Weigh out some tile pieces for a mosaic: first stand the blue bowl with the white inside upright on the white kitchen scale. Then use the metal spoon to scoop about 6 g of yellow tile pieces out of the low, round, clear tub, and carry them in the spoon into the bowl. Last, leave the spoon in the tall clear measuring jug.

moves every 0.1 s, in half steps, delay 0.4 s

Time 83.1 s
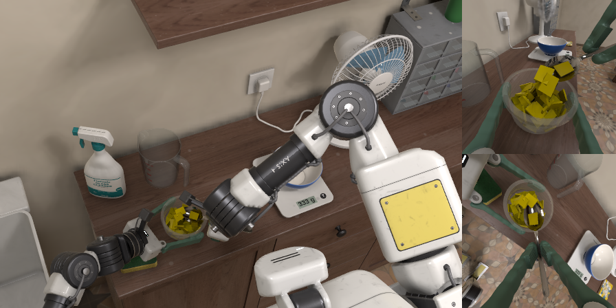C553 R509796422494589545526458587006e563683416 L490815434569537562563513423107e412791316

hold
hold
hold
hold
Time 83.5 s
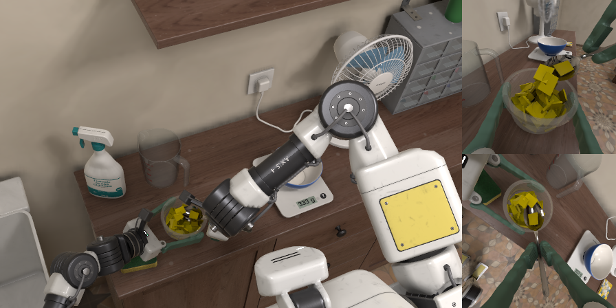C553 R509796423494589545526458587006e563682416 L490815434569537562563512423107e412791315

R504502499497500505500 L500496500501500502500
R506504500495500512500 L500494500502498506500
R509504502492500521500 L502490499503498512500
R513504501488500531500 L504484499507500517500
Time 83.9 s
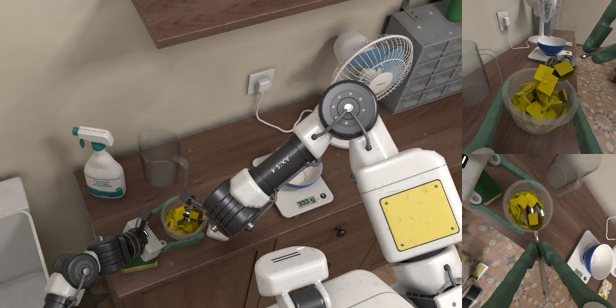C553 R509796423494589545526458587006e563682416 L490815434569537562563512423107e412791315

R513504501484500538500 L506480498508500521500
R513506501483498540500 L508480498508500521500
R513506502484496540500e639548543 L508480498508502521500
R511506501484496540500e644554531 L505482496508502521500
